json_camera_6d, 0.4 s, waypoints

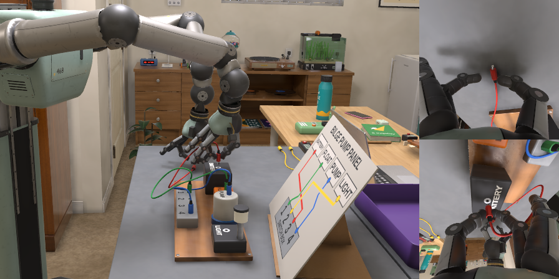R 26 42 1419, -16 81 56, -96 1 -29, 6, tips 0 -13 144, 23 77 145, 0 11 146, -23 89 140. L -56 73 1642, -14 94 31, 92 24 -32, 26, tips 0 23 128, 23 -102 129, 0 -21 130, -23 -102 129. Base. Camera 551, 3 -96 -28
{"right": {"position": [0.026, 0.042, 1.419], "rotation": [0.245, 0.584, -0.774, -0.955, 0.010, -0.295], "gripper": 0.006, "thumb": [0.000, -0.013, 0.144], "index": [0.023, 0.077, 0.145], "middle": [0.000, 0.011, 0.146], "ring": [-0.023, 0.089, 0.140]}, "left": {"position": [-0.056, 0.073, 1.642], "rotation": [0.376, -0.236, 0.896, 0.916, 0.244, -0.320], "gripper": 0.026, "thumb": [0.000, 0.023, 0.128], "index": [0.023, -0.102, 0.129], "middle": [0.000, -0.021, 0.130], "ring": [-0.023, -0.102, 0.129]}, "base": [0.000, 0.000, 0.000]}

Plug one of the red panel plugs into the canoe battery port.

{"right": {"position": [0.027, 0.053, 1.422], "rotation": [0.238, 0.589, -0.772, -0.954, -0.008, -0.299], "gripper": 0.000, "thumb": [0.000, 0.017, 0.126], "index": [0.023, 0.078, 0.145], "middle": [0.000, -0.033, 0.112], "ring": [-0.023, 0.090, 0.140]}, "left": {"position": [-0.056, 0.073, 1.642], "rotation": [0.376, -0.235, 0.896, 0.915, 0.245, -0.320], "gripper": 0.026, "thumb": [0.000, 0.023, 0.128], "index": [0.023, -0.102, 0.130], "middle": [0.000, -0.020, 0.131], "ring": [-0.023, -0.103, 0.129]}, "base": [0.000, 0.000, 0.000]}
